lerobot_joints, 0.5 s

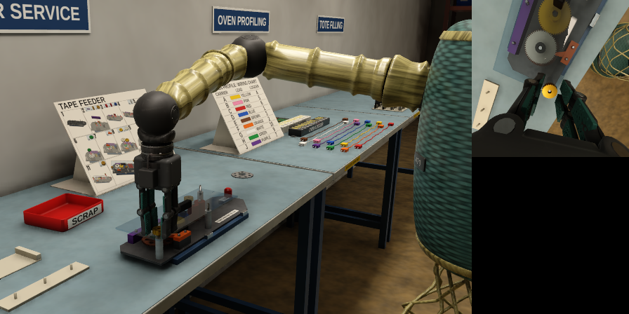R joints 99 23 76 98 97 79 1, 729 49 94, 0 0 -100, -95 31 0, 31. Torso joints 618. Base. Camera 550 985 488, 3 -97 -25, -100 -3 2
{"j1.pos": 98.8, "j2.pos": 22.9, "j3.pos": 76.5, "j4.pos": 97.7, "j5.pos": 97.1, "j6.pos": 79.2, "j7.pos": 1.0, "grip.pos": 28, "t1.pos": 617.6, "forward.pos": 0.0, "left.pos": 0.0, "turn_left.pos": 0.0}

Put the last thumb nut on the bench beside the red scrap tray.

{"j1.pos": 100.8, "j2.pos": 22.5, "j3.pos": 74.0, "j4.pos": 97.9, "j5.pos": 98.4, "j6.pos": 77.2, "j7.pos": 59.7, "grip.pos": 28, "t1.pos": 617.6, "forward.pos": 0.0, "left.pos": 0.0, "turn_left.pos": 0.0}
